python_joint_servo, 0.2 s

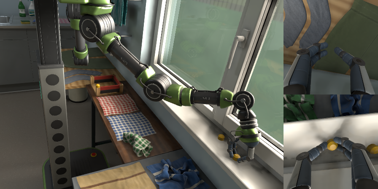R joints 51 52 53 -23 -76 -141, 502 -793 219, 0 4 -100, 0 100 4, 16, tips 0 -15 144, 12 16 146, -12 20 147. L joints 75 13 111 -16 -87 -160, 178 701 173, 0 0 -100, -17 98 0, 16, tips 0 17 146, 12 -15 146, -12 -15 146. Torso joints 629. Base. Camera -176 -1207 822, 41 78 -48, 91 -41 10
right.servo_j([0.883, 0.916, 0.920, -0.409, -1.319, -2.454])
right.gripper.move(0.016)
right.move_thumb(0.000, -0.015, 0.144)
right.move_index(0.012, 0.016, 0.146)
right.move_middle(-0.012, 0.020, 0.147)
left.servo_j([1.313, 0.230, 1.941, -0.272, -1.525, -2.789])
left.gripper.move(0.016)
left.move_thumb(0.000, 0.017, 0.146)
left.move_index(0.012, -0.015, 0.146)
left.move_middle(-0.012, -0.015, 0.146)
torso.move(0.629)
base.move(0.000, 0.000, 0.000)

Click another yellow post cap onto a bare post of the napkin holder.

right.servo_j([0.881, 0.920, 0.977, -0.405, -1.376, -2.477])
right.gripper.move(0.002)
right.move_thumb(0.000, 0.004, 0.135)
right.move_index(0.012, 0.000, 0.139)
right.move_middle(-0.012, -0.001, 0.139)
left.move_thumb(0.000, 0.017, 0.145)
left.move_index(0.012, -0.016, 0.147)
left.move_middle(-0.012, -0.016, 0.147)
